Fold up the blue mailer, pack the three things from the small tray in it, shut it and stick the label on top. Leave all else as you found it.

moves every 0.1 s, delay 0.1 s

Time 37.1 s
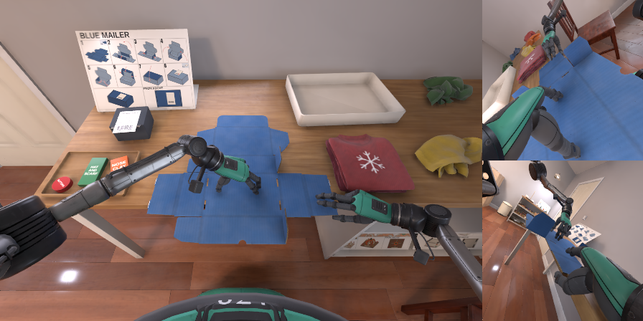C552 R576648315450584521423445532061t525549620i523622616m504627621r490540566l479539560e604592225 L504643332503600502400503500096t515512622i524394624m506394625r490460566l479461560e420582276 E500549

R484489504499496498500
R491482506498494496500t495501500
R494475506498492493500
R493470506498490492500
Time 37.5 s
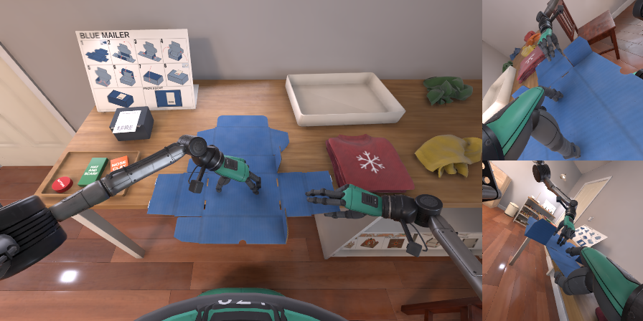C552 R570641316454587516417452527061t523548620i523622616m504627621r490540566l479539560e607590226 L504643332503600502400503500096t515511622i524394624m505393625r490460566l479461560e420582276 E500549

R491468505497490493500t497502499 Lt501496501
R489468505498492494500
R485469505498494495500t499505498e513488510 Lm499497501
R482470504498495496500 Lm500498501
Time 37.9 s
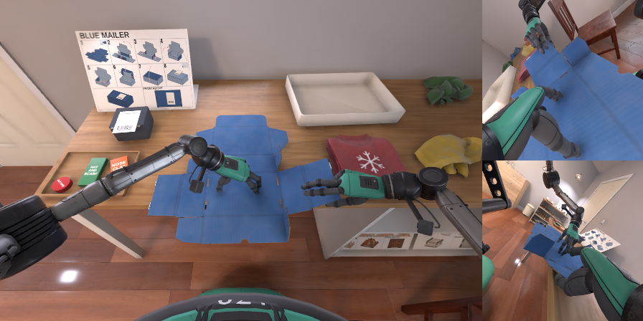C552 R565628316462592508409461517065t520544622i523622616m504627621r490540566l479539560e613585230 L504643332503600502400503500096t515510622i524394624m504392625r490460566l479461560e420582276 E500549

R480472504499495496500t500507497 Lm501498501
R477474503499494496500 Lt501497501m501499501
R474476504499495497500 Lt501497501m502500501
R471478504499495497500
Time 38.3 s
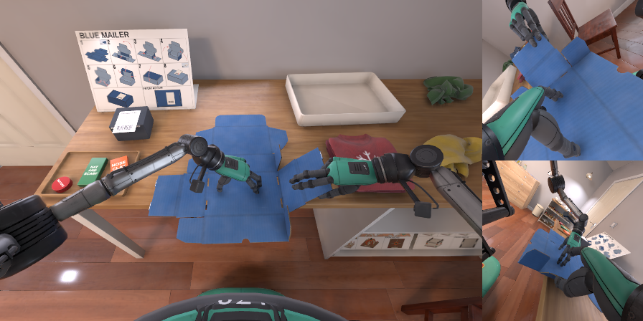C552 R555618316468595505406468510071t519539624i523622616m504627621r490541566l479539560e615582235 L504643332503600502400503499096t516510623i524394624m504391625r490460566l479461560e420582276 E500549

R469479504499495497500 Lm503501501
R468482504499495497500
R466487503499495497500 Lm503502501
R470495501499495497500t498509496 Lm504502501
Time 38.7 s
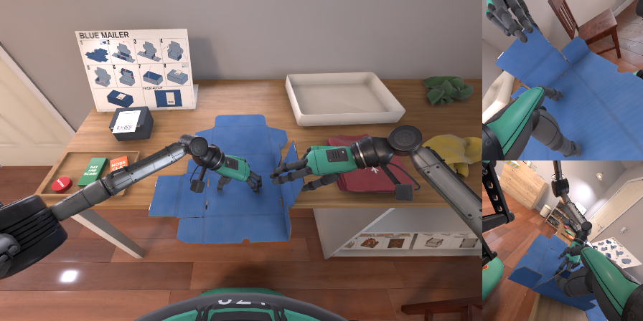C552 R541612316474597502403474503062t520548620i523622616m504627621r490540566l479539560e612584244 L504643332502600502400502499096t516510623i524394624m504391625r490460566l479461560e420582276 E500549

R498504501499497501500t495505498 Lm504503501
R528510500500500504500t492504498 Lt500497501
R542515499500501505500t492503499 Lm504504502
R543518498500500505500t496501499 Lt499497501
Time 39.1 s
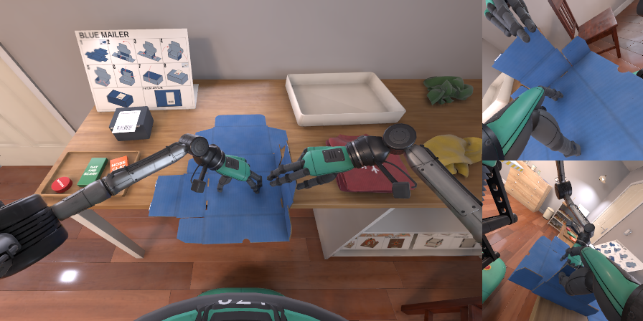C552 R548614316471596502404471501057t513553618i523622616m504627621r490540566l479539560e614583242 L504643332502600502400502498096t517510623i524394624m505391624r490460566l479461560e420582276 E500549

R539525495499499504500t503499501 Lm504505502
R534528491499500503500t507499501 L497515496498501503500t499497500m504505502
R525523480 Lt498498500
R516517470499500500500 Lm504506503
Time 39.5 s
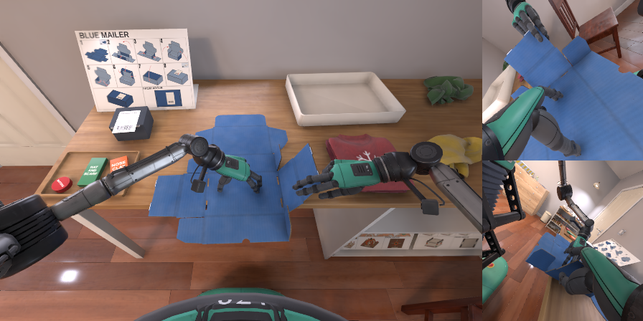C552 R562624311465594502406465501057t517552619i523622616m504627621r490540566l479539560e616581233 L504643332502600502400502498096t517510623i524394624m506391624r490460566l479461560e420582276 E500549

R508509478 Lt498497501
Rt501500500 L497515495m504507503
hold
L497516495
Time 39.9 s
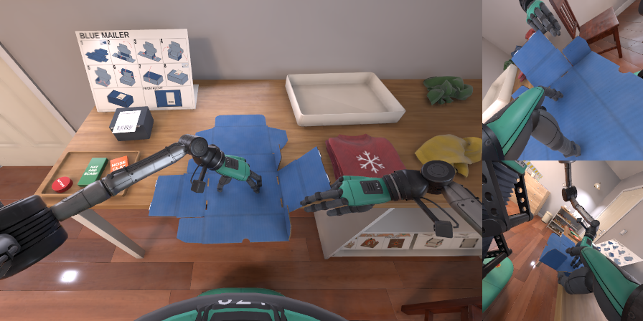C552 R564626305466594501406466501057t518552619i523622616m504627621r490540566l479539560e618580228 L504643332503600502400503498096t516510623i524394624m506392625r490460566l479461560e420582276 E500549

L497516495t498497500m504508502
Lt497497500
hold
R499500501 Lt497496501
Lm504509503
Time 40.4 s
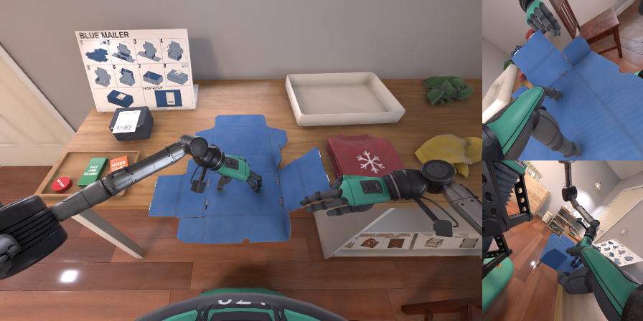C552 R564626305466594501406466501057t518552619i523622616m504627621r490540566l479539560e618580228 L504643332503600502400503497096t516511623i524394624m506392625r490460566l479461560e420582276 E500549

hold
R500501501
Lm504509503
Lm504510502
Lt497497500
hold
Lt496496500
Lt496497500m504511502
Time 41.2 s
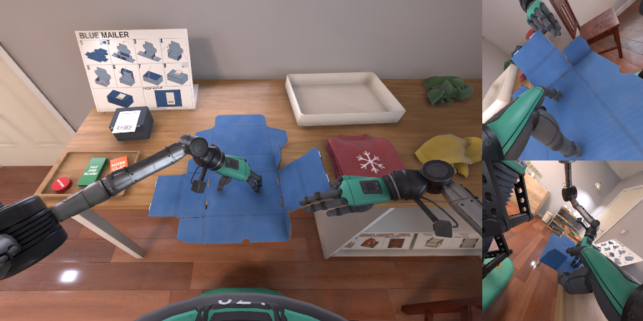C552 R563626305466594501406466501057t518552619i523622616m504627621r490540566l479539560e618580228 L505643332502600502400503497096t516511622i524394624m506392625r490460566l479461560e420582276 E500549

Lm504511503
hold
hold
Lm504512503
hold
hold
Lt496496501
Lm505513503
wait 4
Lt495496500
Lm504513502
hold
hold
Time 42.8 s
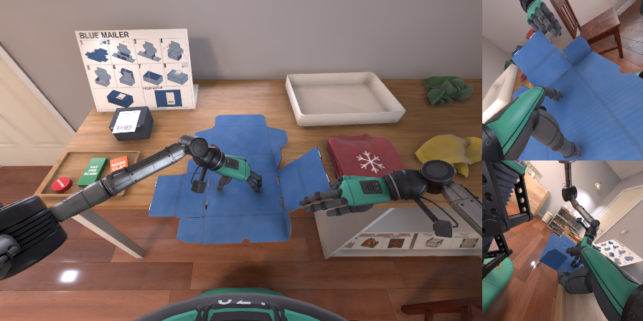C552 R563626305466594501406466501057t518552619i523622616m504627621r490540566l479539560e617580228 L505643332503600502400503497096t515511622i524394624m507393625r490460566l479461560e420582276 E500549

hold
hold
Lt497496501m502511503
Lm501510503
Lm501509503
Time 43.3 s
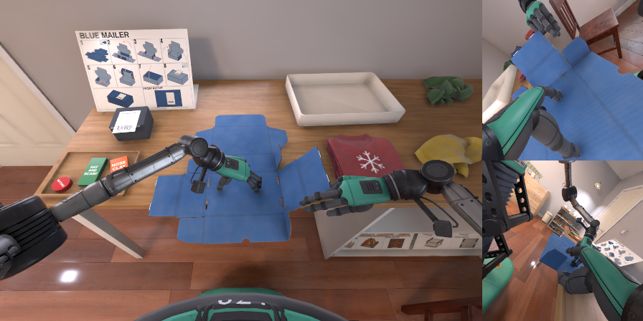C552 R563626305466594501406466501057t518552619i523622616m504627621r490540566l479539560e618580228 L505643332503600502400503498096t514511622i524394624m509397625r490460566l479461560e420582276 E500549

Lt498496501m500508503
Lm500507503
Lm499506503
hold
Lt499497500m499505503
hold
Lm499504503
Lt500497501m499504503
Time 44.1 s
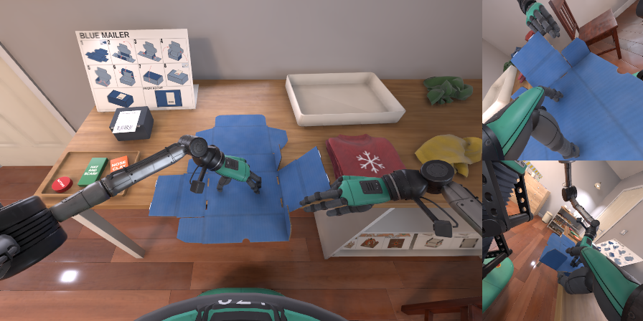C552 R564626305466594501406466501057t518552619i523622616m504627621r490540566l479539560e618580228 L505643332504600502400504499096t514510622i524394624m508396626r490460566l479461560e420582276 E500549

Lm499504503
Lm498503503
Lt501497501m498502502
hold
Lm498501502
L497516498
Lt502498500m498500501
Lm498500501
Lm498499501
R499499500t498484505i501481508m501476506 L498513499t503498501
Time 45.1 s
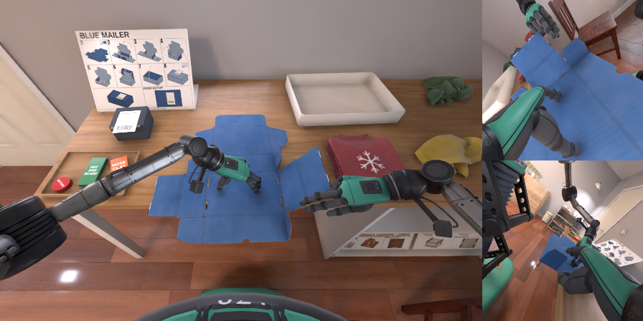C552 R563626305466594501406466501057t518552619i523622616m504627621r490540566l479539560e618580228 L504643332503600502400503499096t514510622i524394624m507395626r490460566l479461560e420582276 E500549

R493483492500499497500t497455506i501470509m502466505 L495498500
R485467483500497494500t497451505i501479507m502476504 L491478501498499504500m498499501
R467468484500497492500t498454501i500496501m501495499 L487460506498498502500t500502500
R449480492500498491500t499470497i500510498m500509499 L481455508499498499500t499504500m501499499
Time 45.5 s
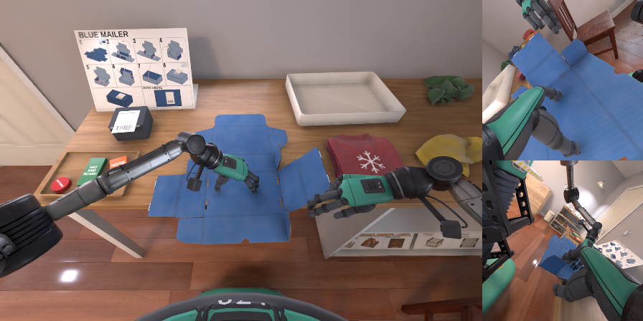C552 R558617299472596500404472498071t516511626i524596626m506597626r490540566l479539560e621575225 L501636331501600500400501499096t517508623i524394624m505394627r490460566l479461560e416578275 E500549

R438492500500499491500i500508499 L466466513499499494500
R434501506500500492500 L452478520499500490500
R434507508500500492500 L444487524500500487500
R436513506501499492500 L443492526501498486500
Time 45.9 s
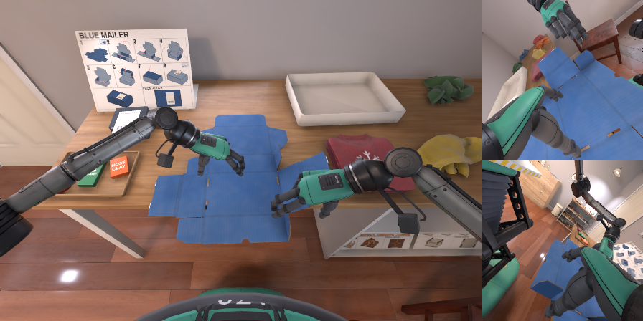C552 R533615299485599499401485498096t515488623i524606624m506606625r490540566l479539560e613583241 L486623338511599499401511498096t515512623i524394624m506393626r490460566l479461560e407574272 E500549

R441523501501499492500 L446498528502494483500
R446531497501500493500 L452503530502490480500
R458536496501500494500 L459508531503487479500
R470536498501500495500 L466513530503485480500
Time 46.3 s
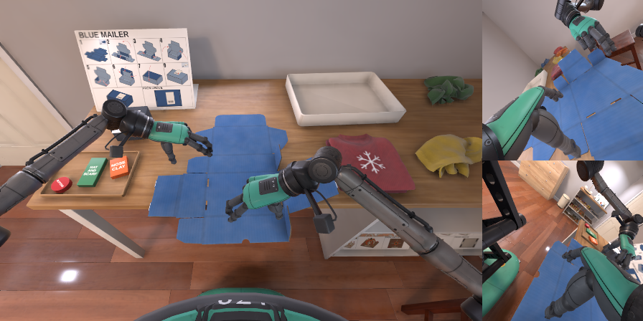C552 R511626300497600500400497498096t515488623i524606624m506606625r490540566l479539560e597593251 L465622351538592505408538488096t515512623i524394624m506393626r490460566l479461560e407577268 E500549

R483533499 L477522522503488485500
R493529499e490507493 L487529514502492491500
R499523500 L495522506
R500516501 L499509502
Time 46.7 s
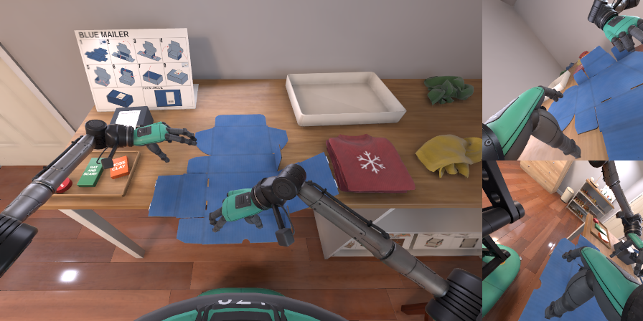C552 R505640300500600500400500498096t515488623i524606624m506606625r490540566l479539560e591597250 L456631360555582515421557476096t515512623i524394624m506393626r490460566l479461560e414581271 E500549

R500511500 L500501500
R499510501 L500500499500500500500
R499510501
R500510501
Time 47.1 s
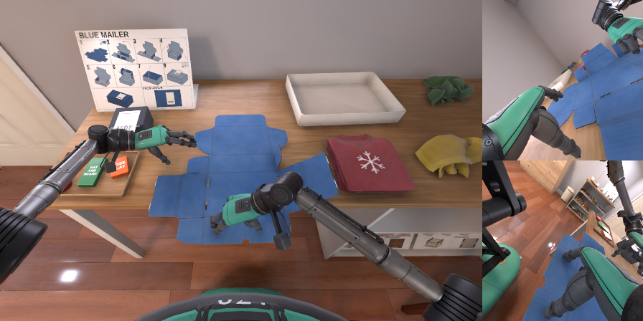C552 R504645300500600500400500498096t515488623i524606624m506606625r490540566l479539560e591597249 L456632360555582515421557476096t515512623i524394624m506393626r490460566l479461560e414581272 E500549

R501506501
hold
R500501501
hold
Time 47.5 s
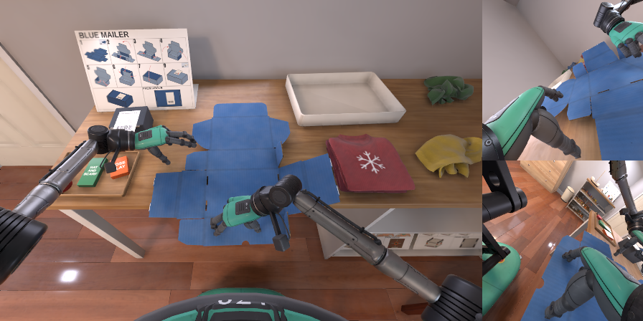C552 R504647300499600501400499498096t515488623i524606624m506606625r490540566l479539560e590597249 L456632360554582515421557476096t515512623i524394624m506393626r490460566l479461560e414581272 E500549

hold
R500500500 Lt499489501i498489495m498487497
Lt498481503i499490496m498486496
Lt498465503i499490495m498486496
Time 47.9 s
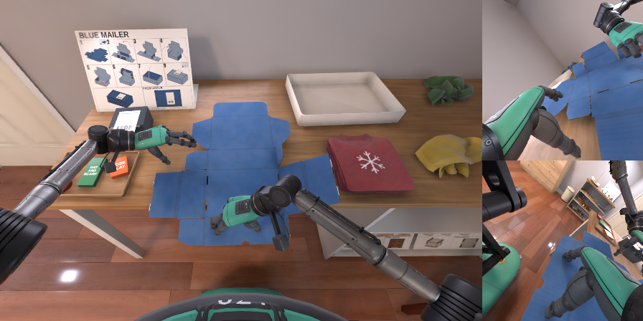C552 R504647301499600501400499498096t515488623i524606624m507606625r490540566l479539560e590597249 L456632360554583515421556476096t515507624i523389622m505387625r490460566l479461560e414581272 E500549

Rm499501501 Lt498471501i500491495m499491497
Lt500473499i500494496m500494498
Lt502479498i500494497m500496499
Li501495497
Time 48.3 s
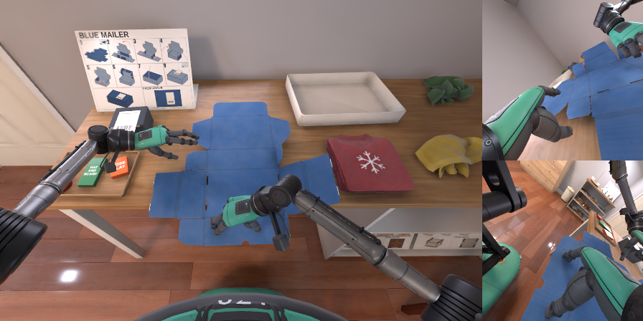C552 R504647301499600501400499498096t515488623i524606624m506607626r490540566l479539560e590597249 L456632360554583515421556476079t513472626i523382618m504375621r490460566l479461560e414581272 E500549

hold
hold
hold
Rm500500499
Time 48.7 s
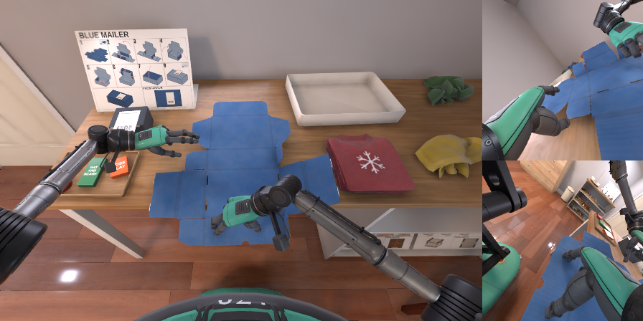C552 R504647301499600501400499498096t515488623i524606624m506607626r490540566l479539560e590597249 L456632360554583515421556476071t515461625i523377616m504373621r490460566l479461560e414581272 E500549

hold
hold
hold
hold
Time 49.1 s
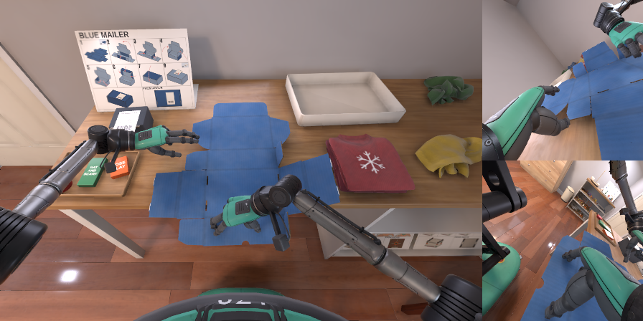C552 R504647301499600501400499498096t515488623i524606624m506607625r490540566l479539560e590597249 L456632360554583515421556476071t515461625i524377616m504373621r490460566l479461560e414581272 E500549

hold
R500503500 L501510501
R500506500 L502520501501500500500
R500505500m500499501 L504523501
Rm500499501 L505520501501500500500
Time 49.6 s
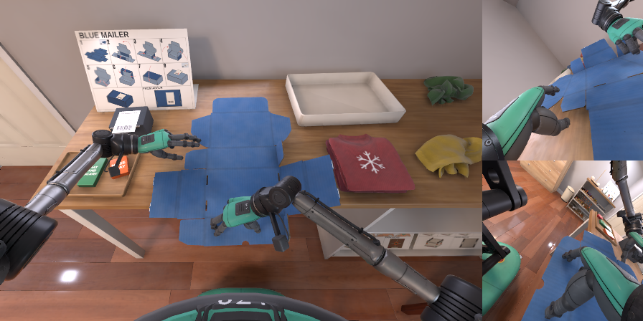C552 R504648301499600500400500498096t515488623i524606624m506607625r490540566l479539560e590598249 L457639360555582516421557477071t515461625i524377616m504373621r490460566l479461560e419581275 E500549

L510512501
L513505500
L515501500
R501499500 L514501500t500501500
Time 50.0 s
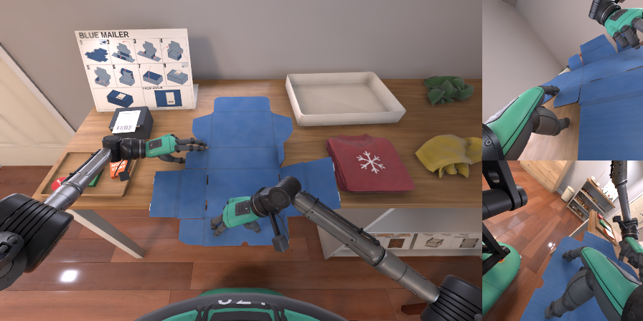C552 R504648301499600501400499498096t515488623i524606624m506607625r490540566l479539560e590598249 L462642361555582516421557477070t515460624i524377616m504373621r490460566l479461560e422582276 E500549

R501492499m500498500 L509501500t500500499
R501483499
R502477500 L501500500t500499498
R503477503 Lt500498498
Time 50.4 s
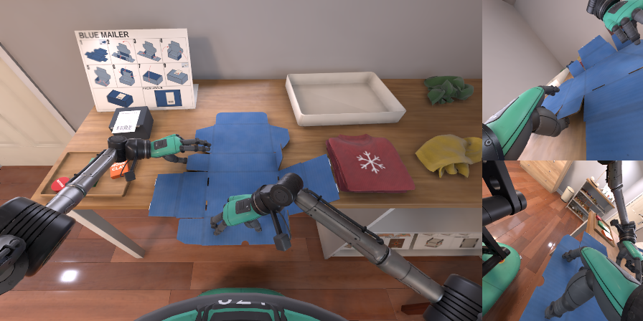C552 R505642300500600501400500498096t515488623i524606624m506606625r490540566l479539560e592597250 L464642360555582516421557477069t515459623i524377616m504373621r490460566l479461560e422583275 E500549

R506484516 Lt501498499
R509491531m500501500 Lt501498500
R511496539 Lt500498501
R511499541 Lt499500502
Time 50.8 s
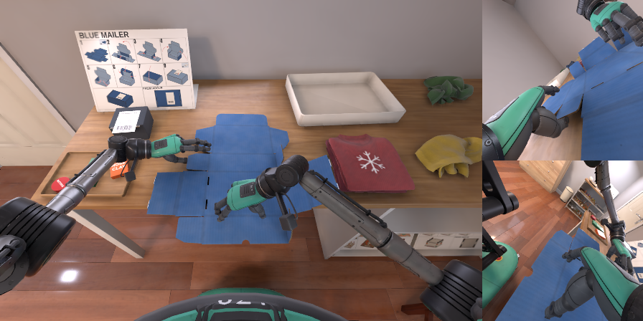C552 R508637311500600501400500498096t515488623i524606624m506606625r490540566l479539560e591595257 L465642360555582516421557477068t516458623i524377616m504373621r490460566l479461560e422583275 E500549

R512500541 Lt499501502
R511501538 Lt499503502
R507506528 Lt499504502
R503511518
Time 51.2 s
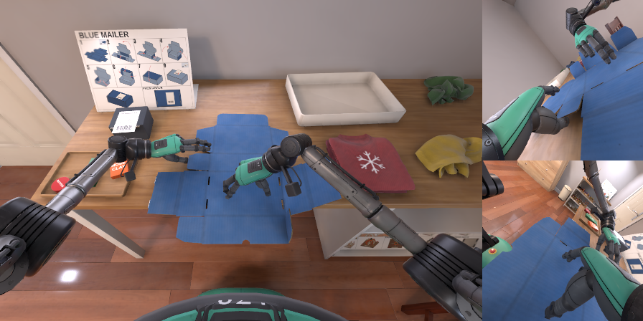C552 R513638327499600500400499498096t515488623i524606624m506606625r490540566l479539560e587592265 L465642360555582516421557477069t515459625i524377616m504373621r490460566l479461560e422583275 E500549

R501509509 Lt498504500
Lt497507500
Lt496513500
Lt496512500
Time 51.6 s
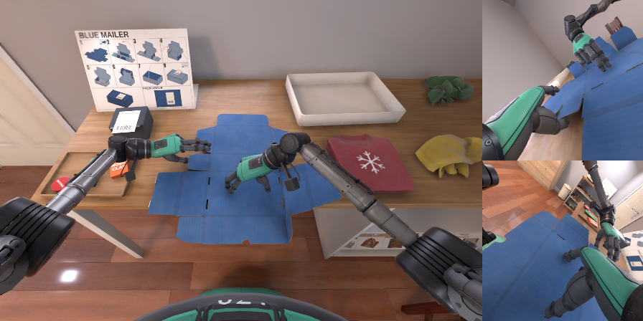C552 R513641330499600501400499498096t515488623i524606624m506606625r490540566l479539560e585592266 L464642360555582516421557477071t513461624i524377616m504373621r490460566l479461560e422583275 E500549

Lt496511499
Lt498503499
R499500499 Lt500496499
Lt502493500
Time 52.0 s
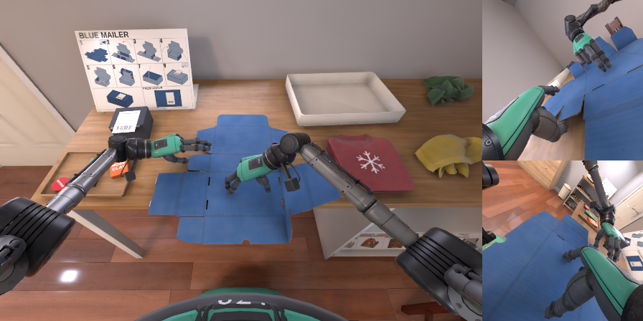C552 R513641329499600501400500498096t515488623i524606624m506606625r490540566l479539560e585592266 L464642360555582516421557477073t512463622i524377616m504373621r490460566l479461560e422583275 E500549

Lt503495500
hold
Lt503498499
Lt503497499
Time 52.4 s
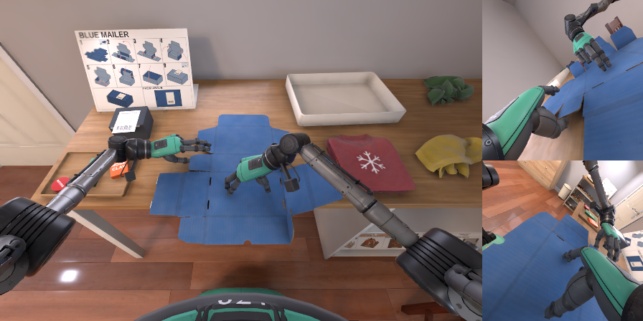C552 R513641329500600501400500498096t515488623i524606624m506606625r490540566l479539560e585592266 L464642360555582516421557477069t515459622i524377616m504373621r490460566l479461560e422583275 E500549

hold
R500500500 Lt502497500
R500503500 Lt501497500
R500505500 Lt500497499
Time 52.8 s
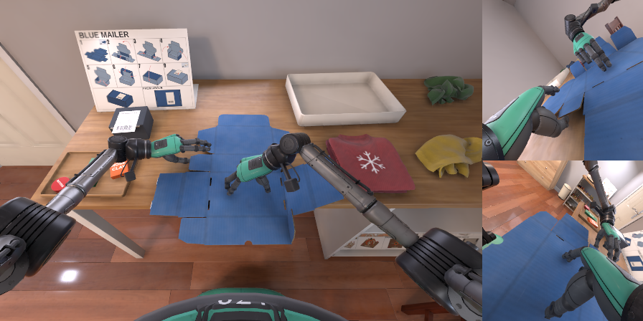C552 R513641329500600501400500498096t515488623i524606624m506606625r490540566l479539560e585592266 L464642360555582516421557477066t517456622i524377616m504373621r490460566l479461560e423583275 E500549

R500507499
R500507499
R500507500
R500508500499499499500 Lt499498500
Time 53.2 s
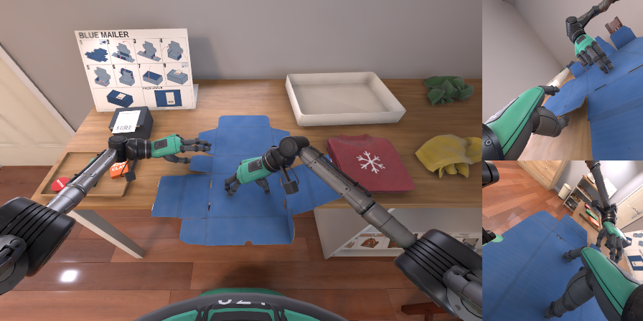C552 R513643330499600501400499498096t515488623i524606624m507606625r490540566l479539560e585593266 L464642361555582516421557477065t517455621i524377616m504373621r490460566l479461560e422583275 E500549

R500511499
R501512499
R501514499
R502515499499500497500
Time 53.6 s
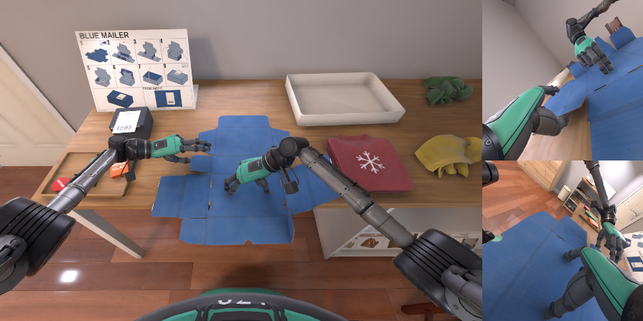C552 R512644330497600501400497497096t515486622i524606624m507605624r490540566l479539560e584593266 L464642361555582516421557477065t516455622i524377616m504373621r490460566l479461560e422583276 E500549

Rt500502501m499502502
Rt500503501m499503502
hold
Rt500504501m499504502
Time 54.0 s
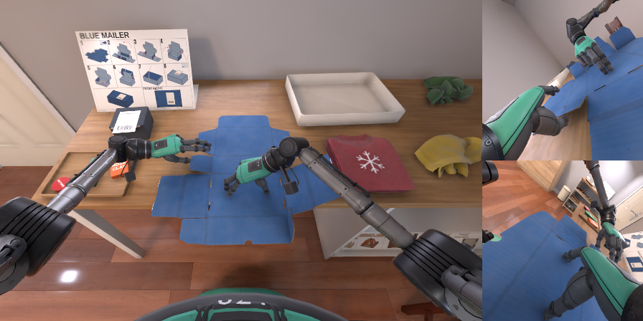C552 R512644331497600502400497497096t515486622i524606624m507605624r490540566l479539560e584593266 L464642361555582516421557477065t515455622i524377616m504373621r490460566l479461560e422583276 E500549

R502516498
hold
Rt500505501m498504502
Rm498505502
Rt500506501 L501501502e496498500
L509500501499501503500e495499498
